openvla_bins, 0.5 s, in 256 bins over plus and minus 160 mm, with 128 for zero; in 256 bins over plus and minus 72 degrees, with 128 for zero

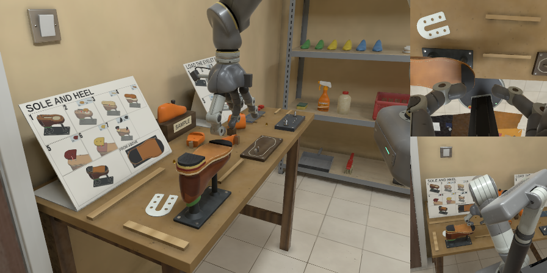R 57 -19 860, 1 93 36, 49 -32 81, 41, tips 0 -33 159, 30 125 157, 0 32 163, -30 124 157. Base. Camera 471, -2 -93 -36

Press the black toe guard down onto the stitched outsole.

140 86 106 135 122 143 114 128 122 135 128 128 128 128 132 133 128 128 128 128 128 128
